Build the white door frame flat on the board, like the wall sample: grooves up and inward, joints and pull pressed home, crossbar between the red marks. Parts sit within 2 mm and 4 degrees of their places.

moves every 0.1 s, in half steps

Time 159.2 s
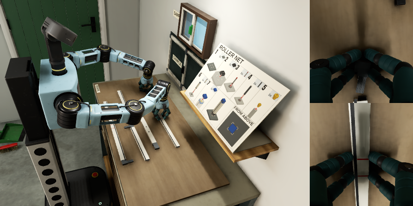C537 R518730519500600500594500533021t518481630i519518630m481518630r481481630e480670453 L493729595492594533597500525003t519511628i519492627m481481630r481518630e423663591

hold
hold
hold
R497498495
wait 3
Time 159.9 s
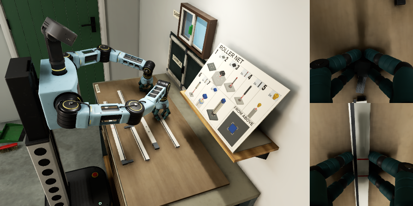C537 R518730519500600500594500533021t518481630i519518630m481518630r481481630e480670452 L493729595492594533597500525003t519511628i519492627m481481630r481518630e423663591

hold
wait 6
Rt500504499i500494498m500493498r500507498 L498500489e510494494
Rt500501500i500499500m500498500r500502500 L500500482502498500500
Rt500498500i500502500m500502500r500498500 L501500478
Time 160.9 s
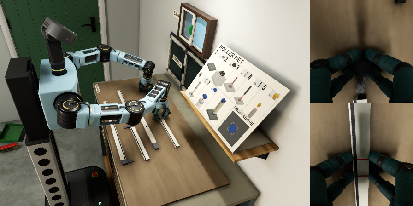C537 R518730519500600500594500533022t518480630i519519630m481519630r481481630e480670452 L493729593492594533597500525003t519511628i519492627m481481630r481518630e423662591

Rt500496500i500504500m500504500r500496500 L502500480
R498498498t500496500i500504500m500504500r500496500 L505500487
R498496498i500504500m500504500 L508500493
R498488498t500498500i500504500m500504500r500497500 L509500498
